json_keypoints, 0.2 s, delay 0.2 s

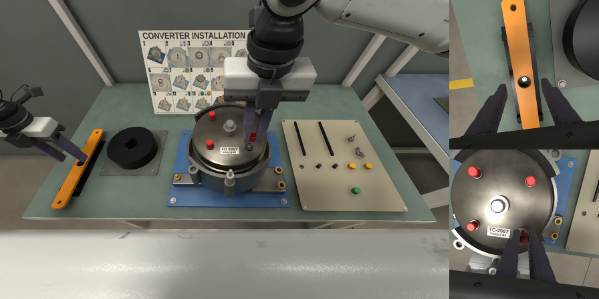R 369 -64 219, 0 0 -100, -1 -100 0, 15. L 411 497 49, 0 0 -100, 0 -100 0, 61. Base. Head 0 57. Camera 140 0 518, 54 0 -84, 0 -100 0
{"right": {"points": [369.1, -63.6, 338.5, 369.2, -46.3, 218.5, 368.8, -81.2, 218.5]}, "left": {"points": [411.2, 496.9, 168.9, 411.0, 456.9, 48.8, 411.3, 537.6, 49.0]}, "base": [0.0, 0.0, 0.000], "head": [-0.002, 1.000]}

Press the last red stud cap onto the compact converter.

{"right": {"points": [368.3, -61.3, 337.5, 368.2, -46.8, 217.6, 367.8, -74.8, 217.5]}, "left": {"points": [411.4, 497.0, 168.9, 411.2, 456.9, 48.8, 411.6, 537.6, 49.0]}, "base": [0.1, -0.1, 0.000], "head": [0.000, 0.999]}
